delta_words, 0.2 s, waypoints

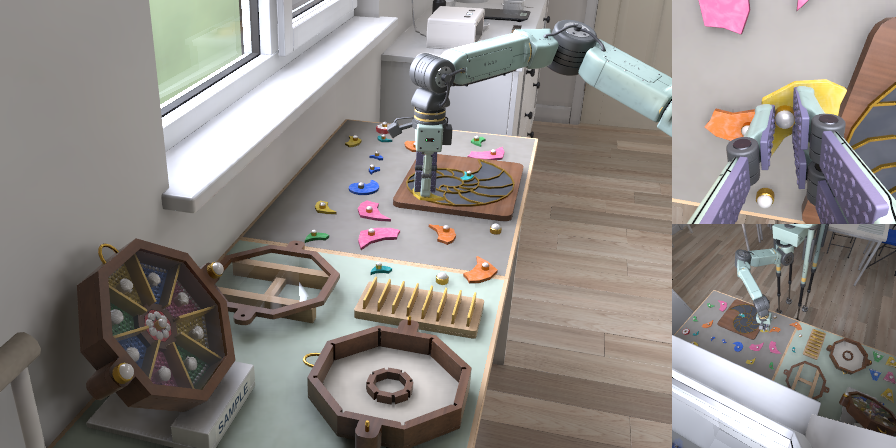R 190 664 1487, 0 100 0, 6 0 100, 12. Base. Camera 756, 0 45 89, 100 0 0

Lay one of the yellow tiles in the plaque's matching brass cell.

R right 2 down 2 away 47 cw 19 close 12
